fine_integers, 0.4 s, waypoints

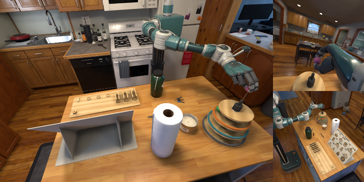R 813 100 310, 65 21 -73, 74 -37 56, 20, tips 16 28 124, 24 63 125, 6 63 125, -10 43 56, -22 42 51. Base. Camera 1140 -452 667, -76 12 -64, 19 98 -4
81279,10023,30986,21991,16011,10215,2008,1562,2827,12385,2422,6333,12498,630,6337,12515,-1000,4326,5572,-2174,4199,5105,0,0,0

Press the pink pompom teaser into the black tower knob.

81419,9999,30220,22032,16028,10149,452,1762,5328,11537,2111,4773,11931,578,5089,11967,-1013,4356,5549,-2135,4197,5106,-1,6,0
